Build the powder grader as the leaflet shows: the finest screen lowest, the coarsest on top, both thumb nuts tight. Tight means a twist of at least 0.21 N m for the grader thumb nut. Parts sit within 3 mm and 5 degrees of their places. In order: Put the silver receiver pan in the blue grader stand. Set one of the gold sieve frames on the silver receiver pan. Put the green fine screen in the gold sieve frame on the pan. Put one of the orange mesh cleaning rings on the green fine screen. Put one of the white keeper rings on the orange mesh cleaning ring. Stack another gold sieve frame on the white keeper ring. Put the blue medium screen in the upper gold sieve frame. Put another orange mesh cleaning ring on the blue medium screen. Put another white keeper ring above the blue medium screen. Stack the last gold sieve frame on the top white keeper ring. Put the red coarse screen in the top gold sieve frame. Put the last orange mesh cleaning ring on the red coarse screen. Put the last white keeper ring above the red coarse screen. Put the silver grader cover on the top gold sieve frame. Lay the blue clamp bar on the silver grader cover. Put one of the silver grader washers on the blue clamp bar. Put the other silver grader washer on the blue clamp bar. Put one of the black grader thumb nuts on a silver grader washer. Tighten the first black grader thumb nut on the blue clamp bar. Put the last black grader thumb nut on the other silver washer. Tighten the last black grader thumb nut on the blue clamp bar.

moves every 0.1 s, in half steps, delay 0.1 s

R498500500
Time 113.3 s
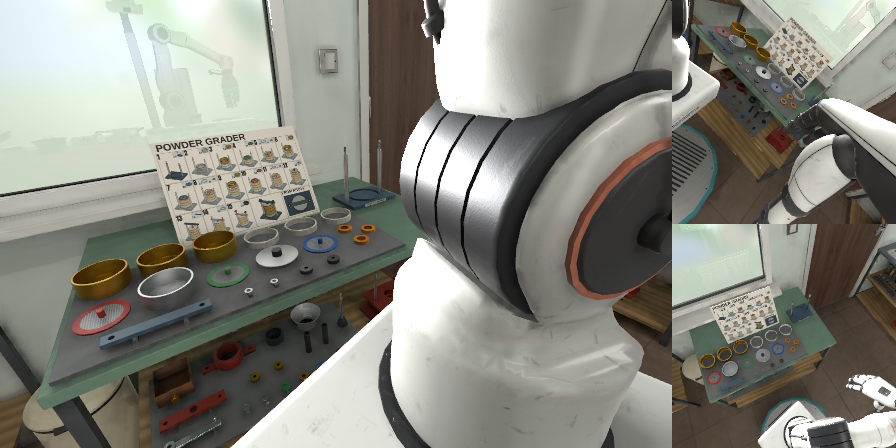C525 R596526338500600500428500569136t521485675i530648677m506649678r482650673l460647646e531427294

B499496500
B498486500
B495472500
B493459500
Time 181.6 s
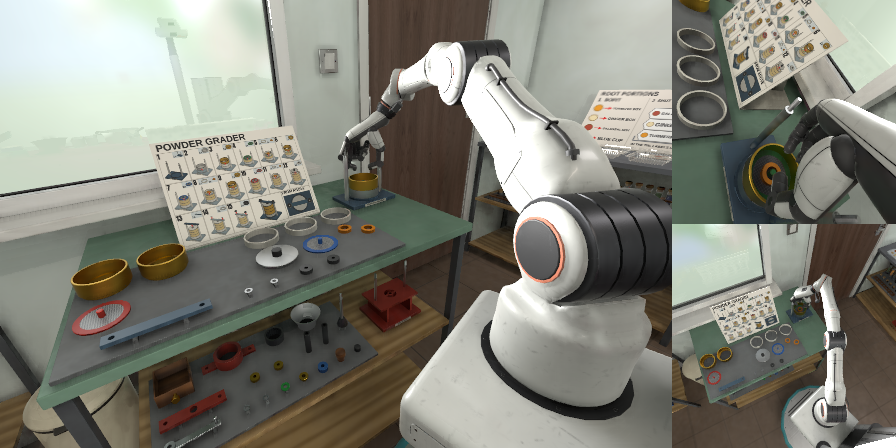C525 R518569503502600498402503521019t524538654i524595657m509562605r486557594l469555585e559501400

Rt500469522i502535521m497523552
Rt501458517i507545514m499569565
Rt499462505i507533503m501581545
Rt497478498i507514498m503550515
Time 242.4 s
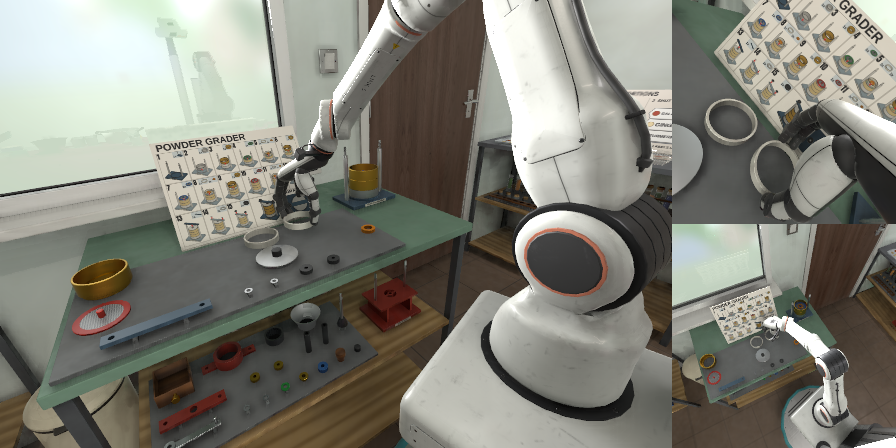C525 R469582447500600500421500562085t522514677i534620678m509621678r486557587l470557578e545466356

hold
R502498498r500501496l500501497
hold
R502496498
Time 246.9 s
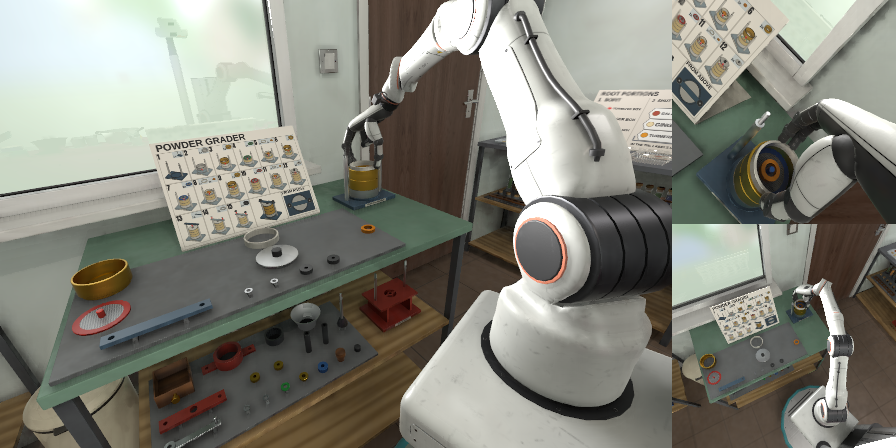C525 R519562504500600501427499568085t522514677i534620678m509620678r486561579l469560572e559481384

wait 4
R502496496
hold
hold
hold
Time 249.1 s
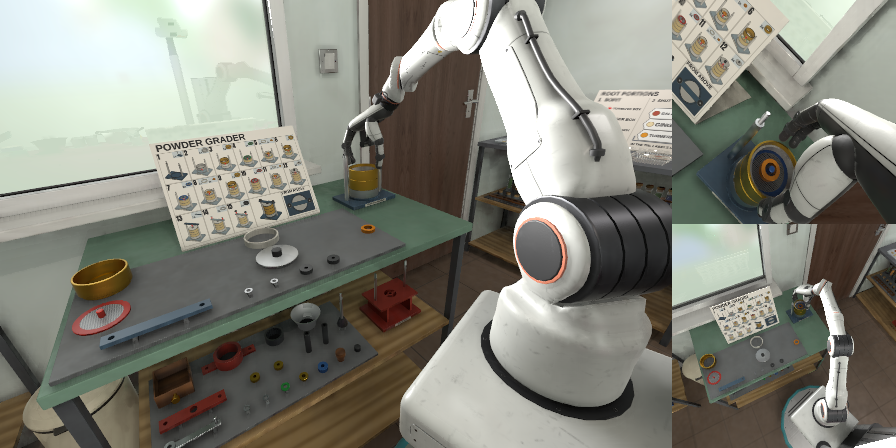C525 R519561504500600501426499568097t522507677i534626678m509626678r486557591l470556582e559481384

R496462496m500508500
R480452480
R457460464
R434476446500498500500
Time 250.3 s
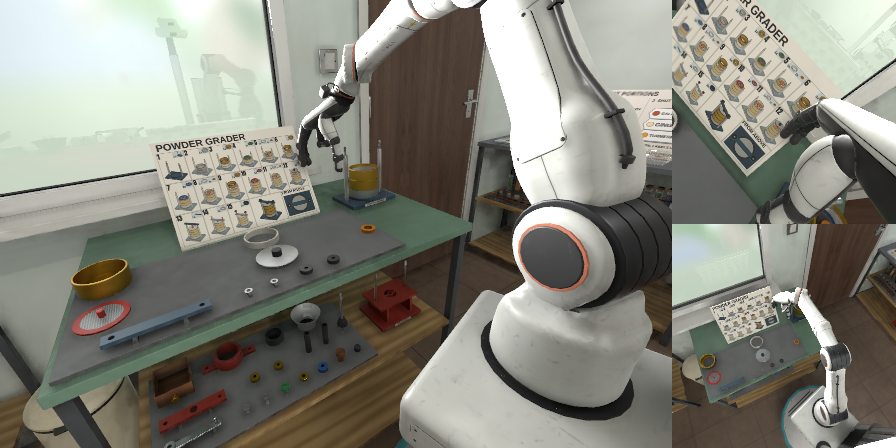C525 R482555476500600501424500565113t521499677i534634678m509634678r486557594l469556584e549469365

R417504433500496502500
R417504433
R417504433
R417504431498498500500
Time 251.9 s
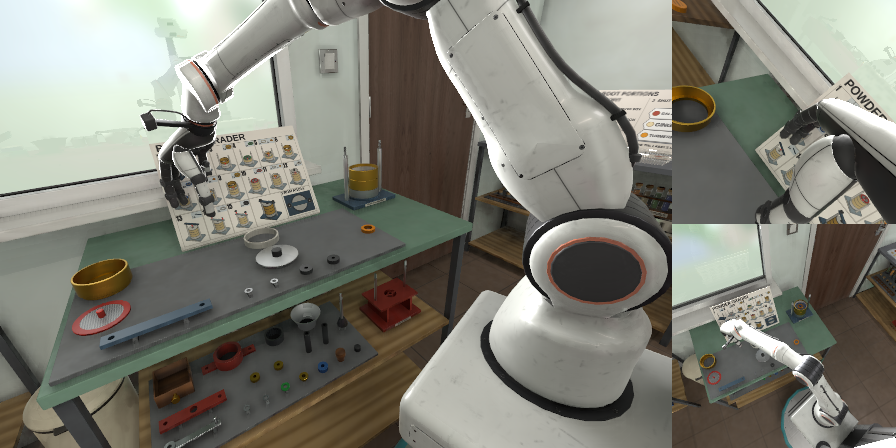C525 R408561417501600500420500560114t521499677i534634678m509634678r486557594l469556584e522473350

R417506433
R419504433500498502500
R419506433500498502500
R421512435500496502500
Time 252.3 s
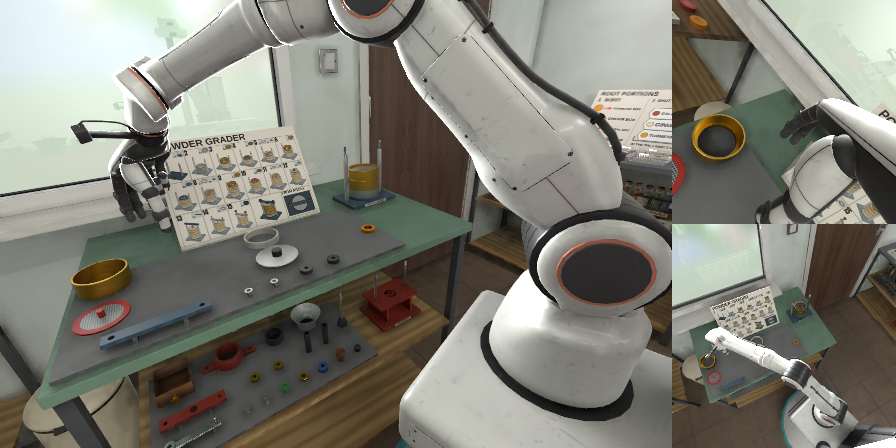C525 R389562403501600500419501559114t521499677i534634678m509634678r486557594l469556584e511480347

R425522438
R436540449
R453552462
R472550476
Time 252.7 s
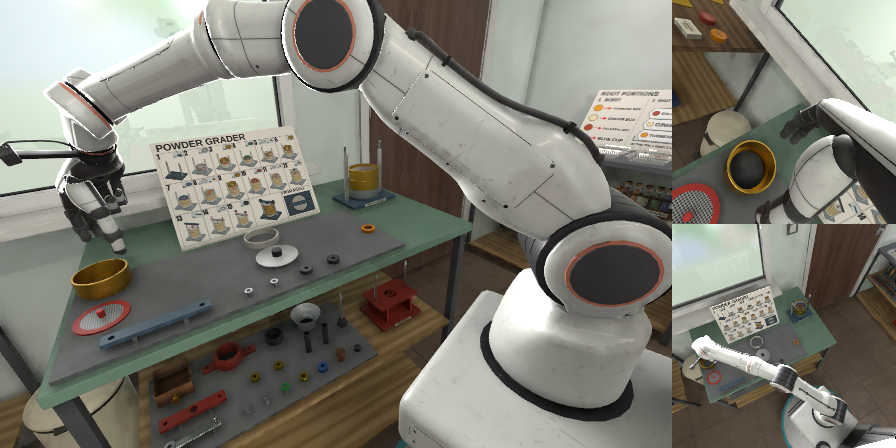C525 R372568390501600500418501557114t521499677i534634678m509634678r486557594l469556584e499491344

R487536487
R496516496
hold
hold
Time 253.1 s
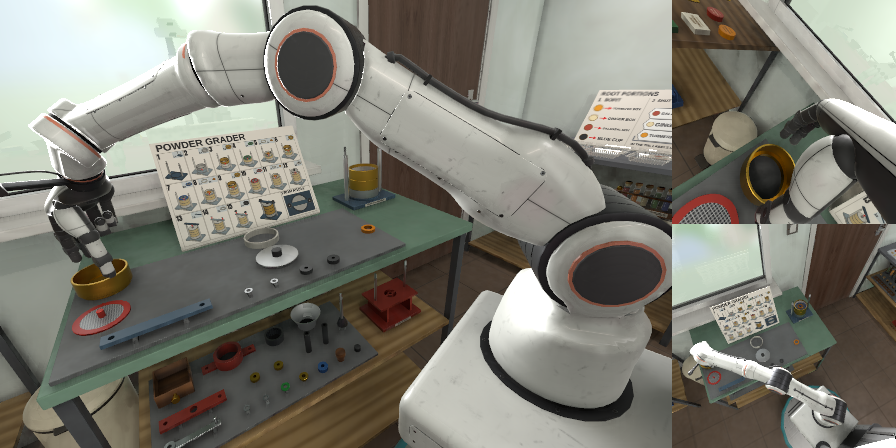C525 R367576386501600500418501557114t521499677i534634678m509634678r486557594l469556584e495497343

hold
hold
hold
R504498502
R506498504
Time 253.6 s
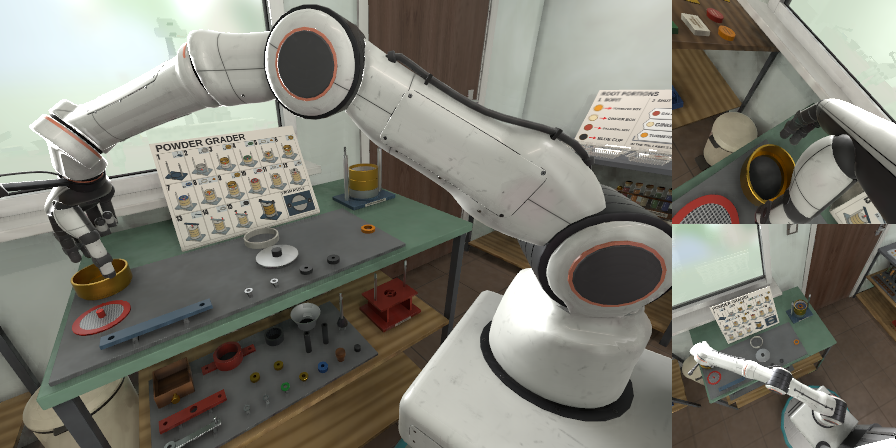C525 R367576386500600500418500557114t521499677i534634678m509634678r486557594l469556584e495496343

hold
hold
hold
R502510498
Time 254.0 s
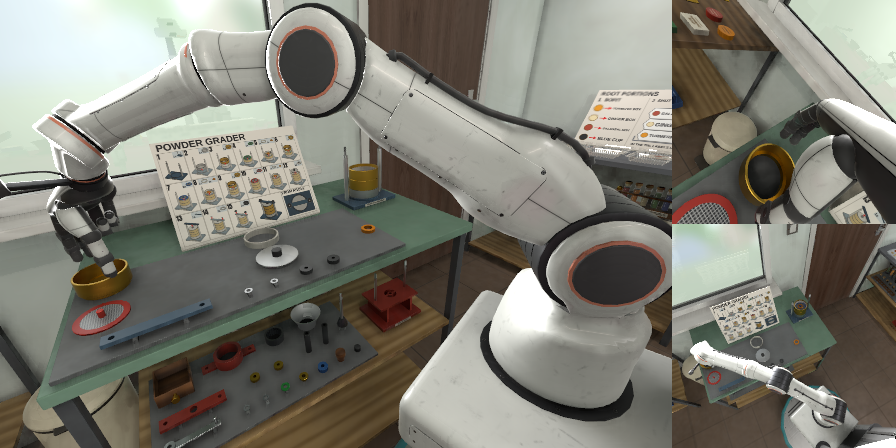C525 R367576387500600500418500557114t521499677i534634678m509634678r486557594l469556584e495496344

R504524498
R504532498
R504526500
R504514500
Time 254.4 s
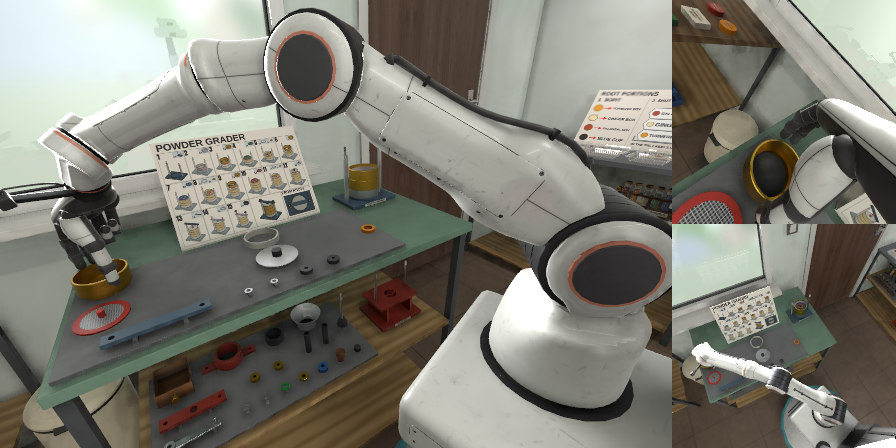C525 R368582387500600500418500557114t521499677i534634678m509634678r486557594l469556584e495497344

hold
R502498500
Rt500503500i500498500m500497500
Rt500508500i500493500m500492500
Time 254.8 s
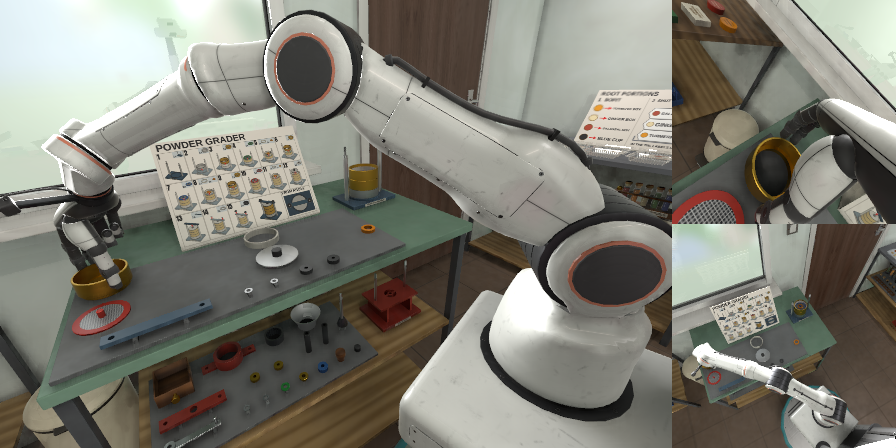C525 R368583387500600500418500557113t521499677i534634678m509634678r486557594l469556584e494497344

Rt500512500i500489500m500488500
Rt500511500i500489500m500489500
Rt500502500i499501500m500500499
Rt500511500i499499500m500497499r500501497l501500498
Rt501521500i499494500m500493499r500500496l501501496
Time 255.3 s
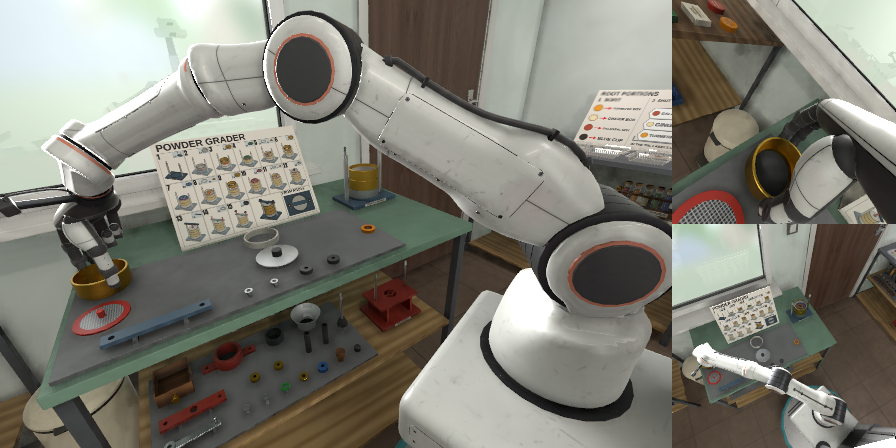C525 R368583387500600500418500557096t522507677i534625678m509625678r486557594l469556584e494497344

Rt501524499i499490500m500489499r500500496
R502494500t501525499i499486500m500485499r500500496l501501496
R502480500i499485500r500500496l501501497
R502464500r500501496l500501497
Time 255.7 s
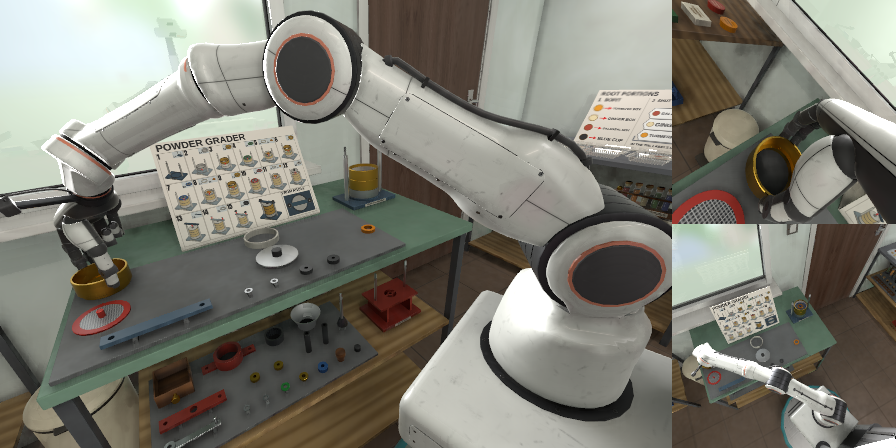C525 R368583387500600500418500557094t522510677i533625678m509625678r486557589l470557580e494497344

R502456500t500526498i499487500r500501496l500501497
R502460500
R502476500r499501496l500501497
hold
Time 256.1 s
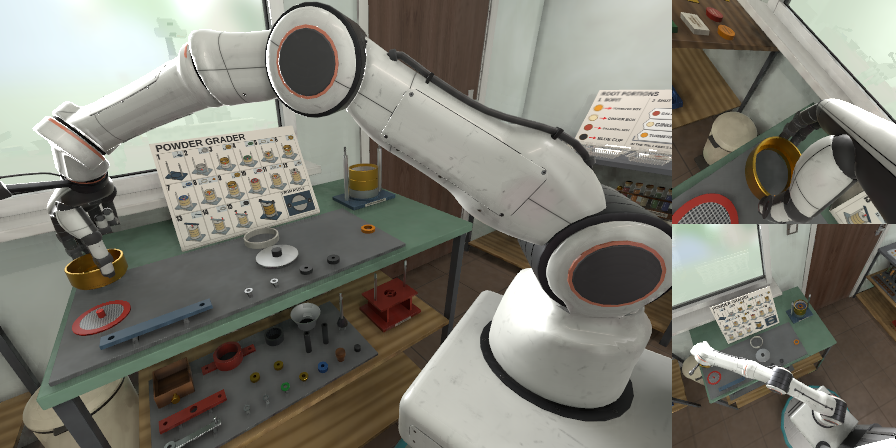C525 R368576387500600500418500557093t521509677i534625678m509624678r486558584l470558576e496496344

Rt501526498r499501497l500501497
hold
R504492500r500502498
R510478503
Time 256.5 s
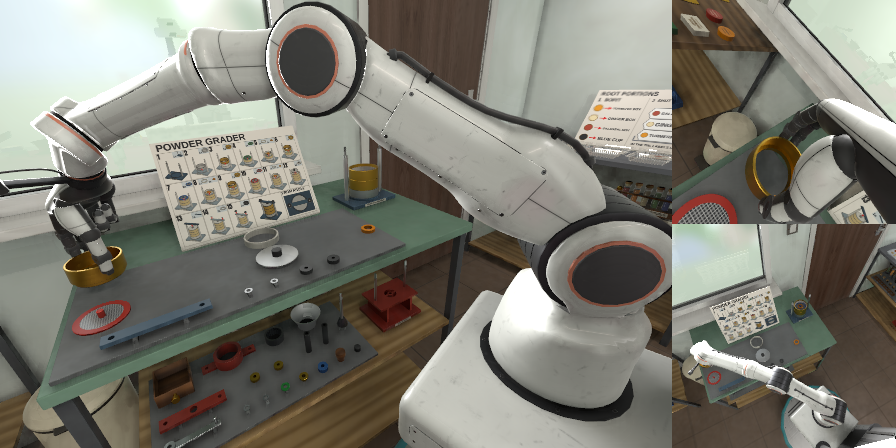C525 R367575387500600500418500557093t521510677i534625678m509624678r486559580l469559573e495496344

R515460507
R529436516
R544420524
R559416533
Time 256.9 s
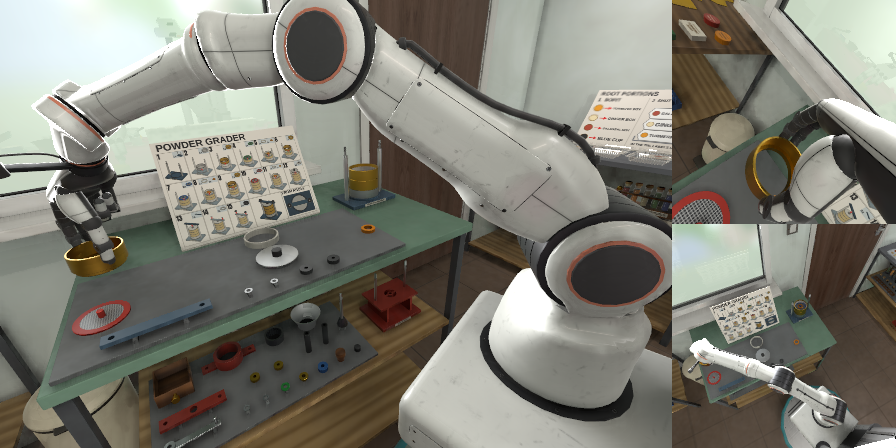C525 R371568388500600500418500557093t521510677i534625678m509624678r486560579l469559572e499491344

R571424542500502500500
R580442549
R588458551500504498500
R592474554
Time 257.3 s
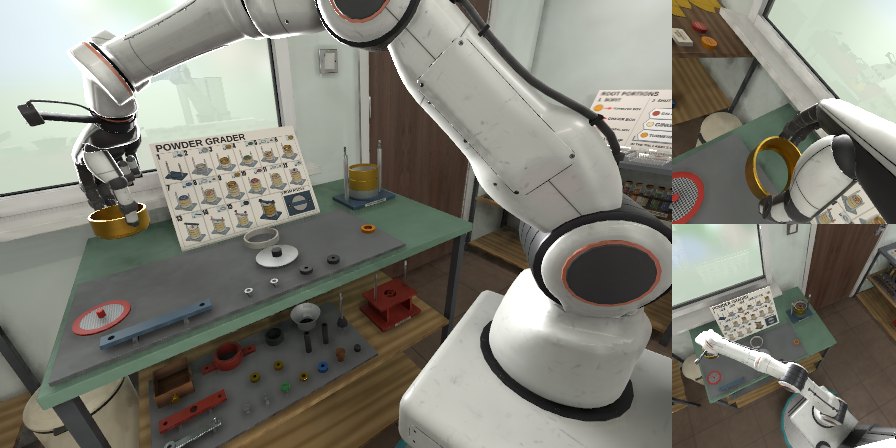C525 R385552397499600501419499558093t521510677i534625678m509624678r486560579l469559572e511479344

R596484556498504498500
R598490558498504498500
R598492558500504498500
R598492558500504498500
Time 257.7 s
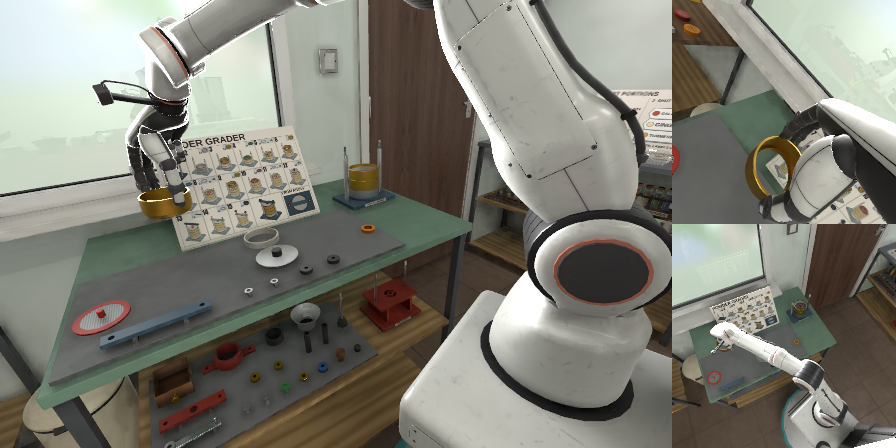C525 R405549409499600500420499560093t521510677i534625678m509624678r486560579l469559572e525470345

R596492556500504498500
R596492556500504498500
R596492556500504498500
R596494556500504496500
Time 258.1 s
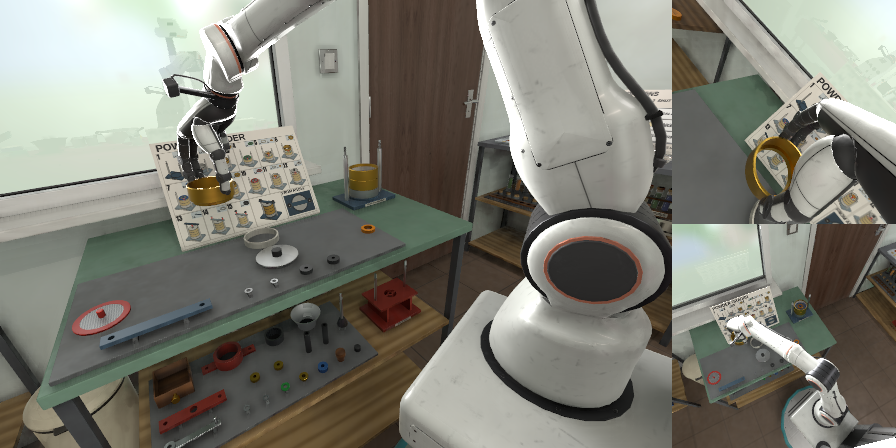C525 R426548421499600501422499563093t521510677i534625678m509624678r486560579l469559572e537464344

R598494556500504496500
R596492556498504498500
R596492556500504498500
R594494556500504498500
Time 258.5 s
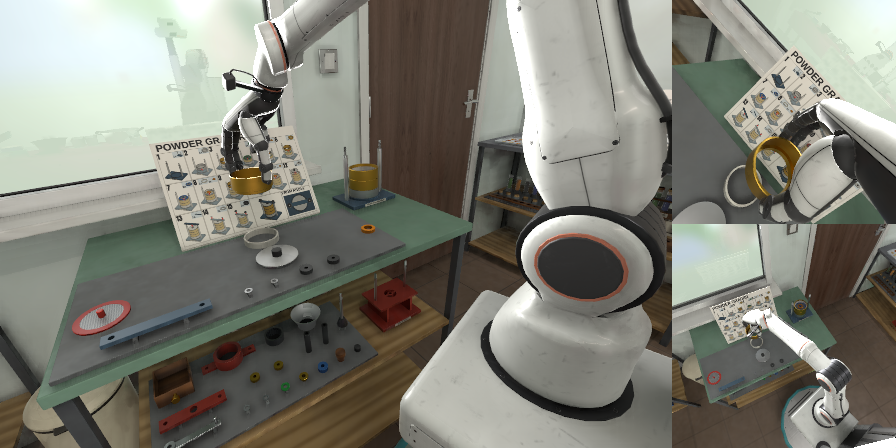C525 R447547433499600500424499565093t521510677i534625678m509624678r486560579l469559572e546461344

R594494554500504498500
R596494556500504498500
R598492556500506498500
R598492556
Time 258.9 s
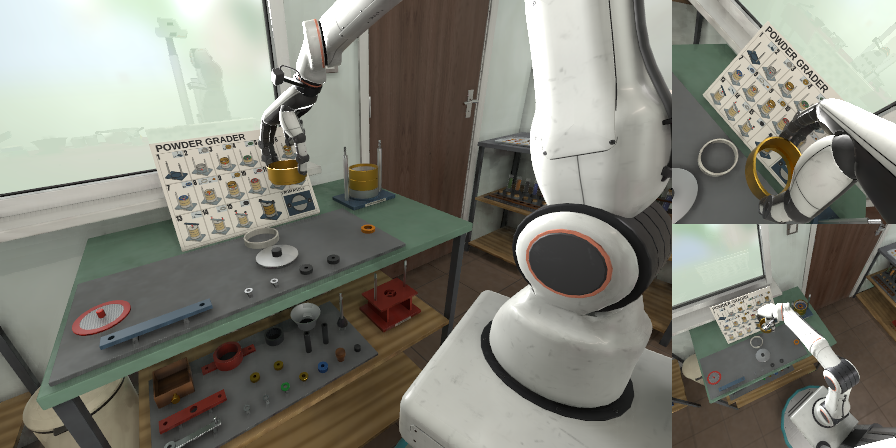C525 R467546445500600500425499567093t521510677i534625678m509624678r486560579l469559572e552460344

R596494554500504498500
R594494554500504498500
R596494556500504498500
R596494556500504498500
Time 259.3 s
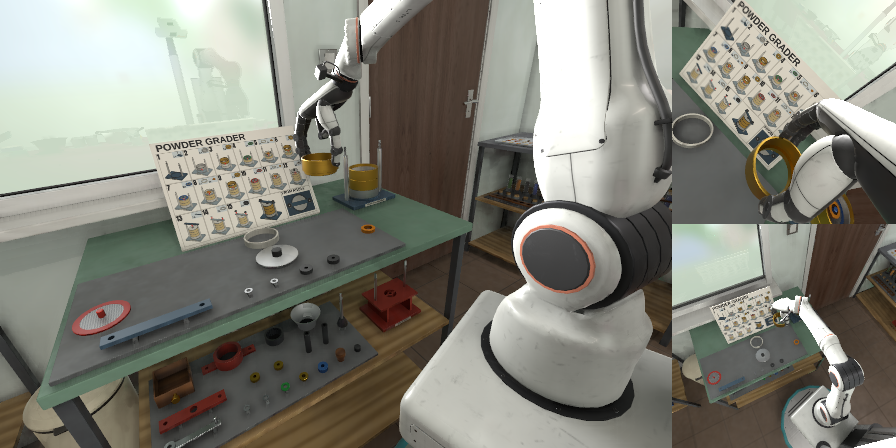C525 R488545457500600500428500569093t521510677i534625678m509624678r486560579l469559572e556460346

R594494554500506498500
R594494556
R589498560500504498500
R581504569502504498500
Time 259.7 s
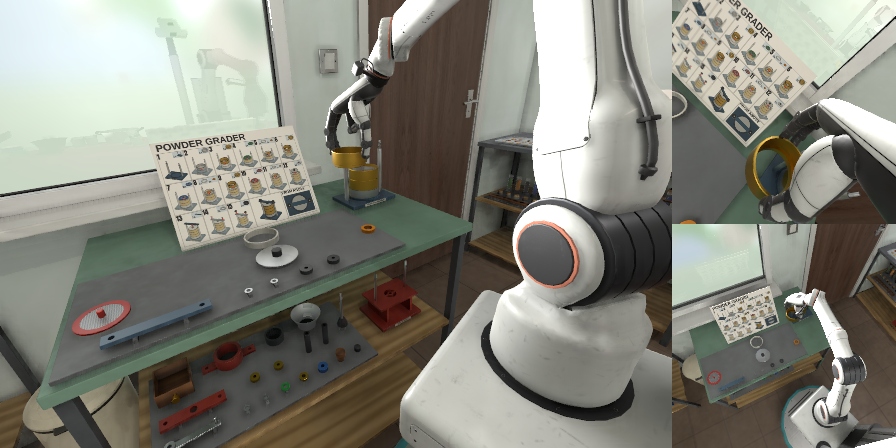C525 R509544470500600500430500571093t521510677i534625678m509624678r486560579l469559572e559462352

R566510578502504498500
R541518582500504500500
R517526582
R494532578502502498500
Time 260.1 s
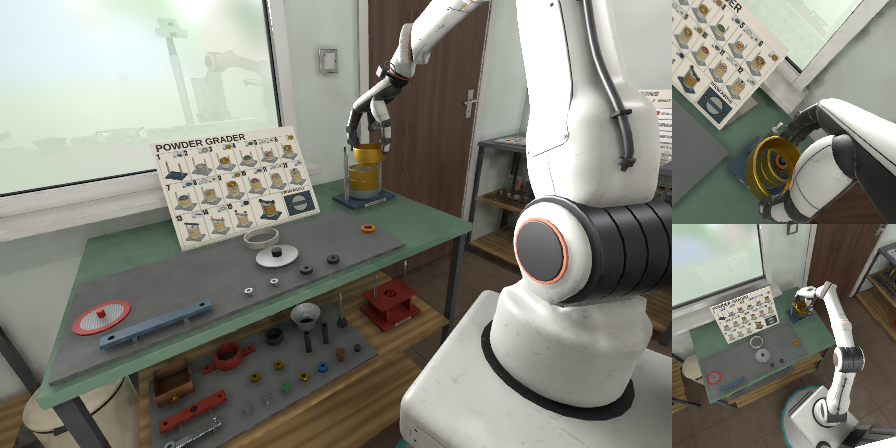C525 R523546487500600500432500573093t521510677i534625678m509624678r486560579l469559572e561467366

R480532571
R473524554
R477514534
R485504513
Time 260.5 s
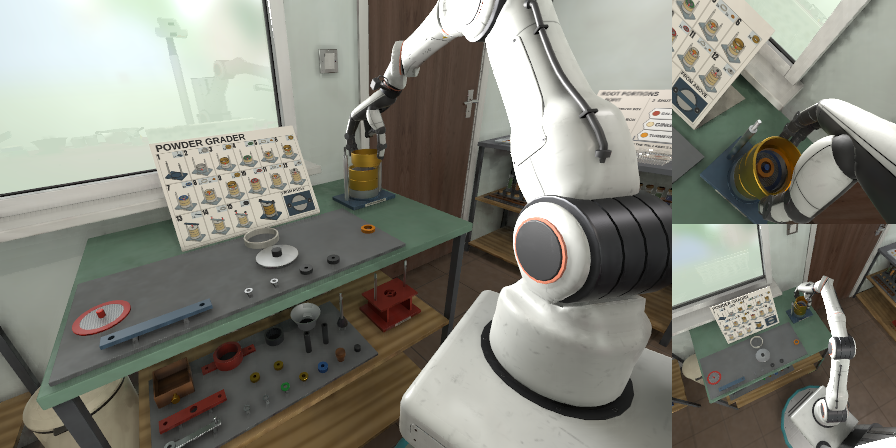C525 R521554502501600499432502573093t521510677i534625678m509624678r486560579l469559572e559478381

R494498502
hold
hold
hold
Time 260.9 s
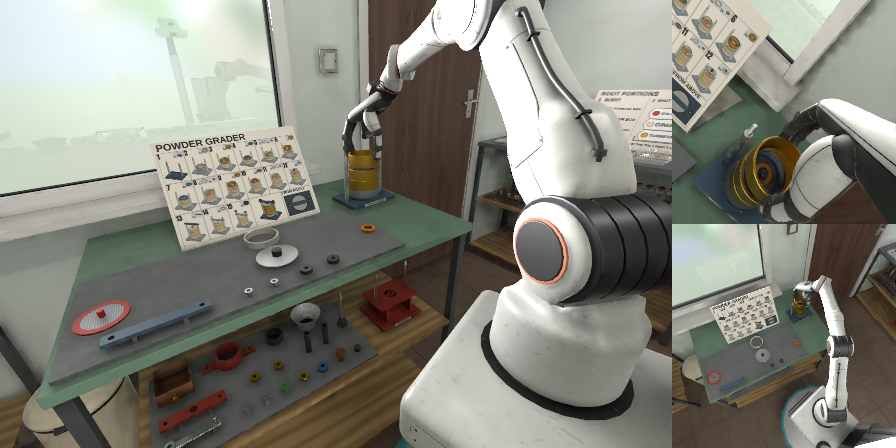C525 R519555505501600500432501573093t521510677i534625678m509624678r486560579l469559572e558480383

hold
R498496496
R497496494
hold
hold
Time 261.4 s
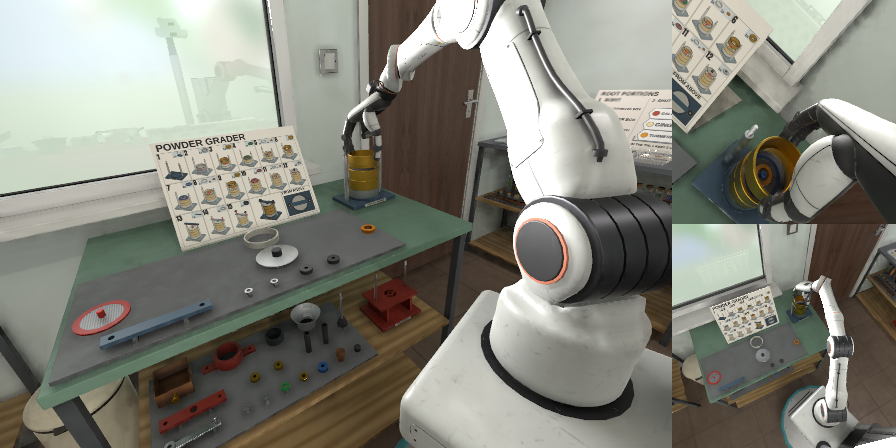C525 R519554504501600500432500574093t521510677i534625678m509624678r486560579l469559572e558479382

hold
R502498496
R502502494
R502504494
R500506496
